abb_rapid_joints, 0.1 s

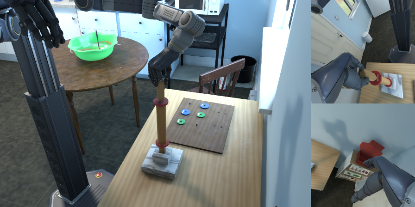R joints 54 99 -32 81 71 -115 18, 486 -340 719, 0 0 -100, 100 0 0, 96, tips 15 -12 123, 21 106 124, 4 106 125, -13 107 122, -28 104 102. L joints 10 85 -80 39 116 -98 -98, 548 44 419, 1 -1 -100, 64 77 0, 10, tips 15 -28 124, 15 -62 125, 6 -45 62, -10 -43 56, -22 -42 51. Torso joints 840. Base. Camera 1034 -708 933, -46 69 -56, 84 54 -4
T_ROB_R: MoveAbsJ [53.8,99.2,-31.6,80.7,71.0,-114.9,18.4], vmax, fine, tool0;
T_ROB_R: g_MoveTo 96.0;
T_ROB_R: Set_thumb [14.9,-12.0,123.1];
T_ROB_R: Set_index [21.1,105.6,124.2];
T_ROB_R: Set_middle [3.9,106.3,125.3];
T_ROB_R: Set_ring [-12.5,106.7,121.6];
T_ROB_R: Set_little [-28.2,104.4,102.2];
T_ROB_L: MoveAbsJ [10.2,85.3,-80.5,38.7,116.4,-98.2,-98.2], vmax, fine, tool0;
T_ROB_L: g_MoveTo 10.4;
T_ROB_L: Set_thumb [15.5,-28.2,124.2];
T_ROB_L: Set_index [15.3,-62.0,125.1];
T_ROB_L: Set_middle [6.1,-45.2,62.1];
T_ROB_L: Set_ring [-9.9,-43.1,55.6];
T_ROB_L: Set_little [-21.9,-42.0,50.6];
Set_torso [839.6];
Set_base [0.0,0.0,0.0];

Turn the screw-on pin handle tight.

T_ROB_R: MoveAbsJ [53.7,99.4,-31.6,80.6,71.0,-115.0,18.4], vmax, fine, tool0;
T_ROB_L: MoveAbsJ [11.0,85.6,-81.1,39.7,117.2,-97.1,-96.6], vmax, fine, tool0;
T_ROB_L: g_MoveTo 0.0;
T_ROB_L: Set_thumb [15.5,-29.2,123.7];
T_ROB_L: Set_index [15.3,-61.0,124.7];
T_ROB_L: Set_middle [6.0,-45.2,62.1];
T_ROB_L: Set_ring [-10.3,-42.6,55.7];
T_ROB_L: Set_little [-21.5,-42.0,50.5];
Set_torso [838.7];
Set_base [-0.1,0.1,0.0];
